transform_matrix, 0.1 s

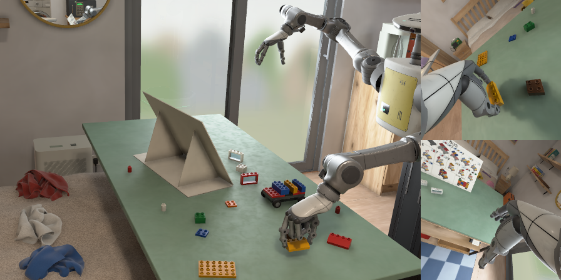R 496 -443 334, 0 0 -100, 100 0 0, 104, tips 9 -10 133, 25 112 135, 7 113 135, -11 113 131. L 765 598 47, 0 0 -100, -99 -12 0, 37, tips 13 -15 134, 16 -88 135, 7 -48 68, -11 -46 60. Base. Camera 1294 1652 749, -23 -91 -34, -97 22 6
right matrix: 0.001 1.000 -0.002 0.496 1.000 -0.001 0.000 -0.443 0.000 -0.002 -1.000 0.334; gripper: 0.104; thumb: 0.009 -0.010 0.133; index: 0.025 0.112 0.135; middle: 0.007 0.113 0.135; ring: -0.011 0.113 0.131
left matrix: 0.121 -0.993 -0.001 0.765 -0.993 -0.121 0.001 0.598 -0.001 0.001 -1.000 0.047; gripper: 0.037; thumb: 0.013 -0.015 0.134; index: 0.016 -0.088 0.135; middle: 0.007 -0.048 0.068; ring: -0.011 -0.046 0.060
base: 0.000 0.000 0.000

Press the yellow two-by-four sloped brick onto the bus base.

right matrix: 0.001 1.000 -0.002 0.496 1.000 -0.001 -0.001 -0.442 -0.001 -0.002 -1.000 0.335
left matrix: 0.122 -0.993 0.000 0.765 -0.993 -0.122 0.002 0.597 -0.002 0.000 -1.000 0.049; gripper: 0.022; thumb: 0.016 -0.050 0.126; index: 0.020 -0.054 0.127
